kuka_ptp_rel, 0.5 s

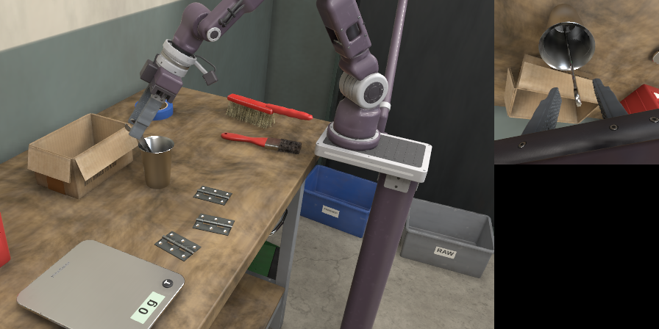R joints -46 27 0 106 -14 16 19, 513 322 149, 41 32 -86, -62 78 -1, 50. Camera -23 1009 574, 32 -80 -51, -91 -41 6

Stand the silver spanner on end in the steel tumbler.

PTP_REL {A1 0.88, A2 -5.73, A3 1.66, A4 0.65, A5 0.80, A6 5.21, A7 -0.90}
GRIP(110.0)
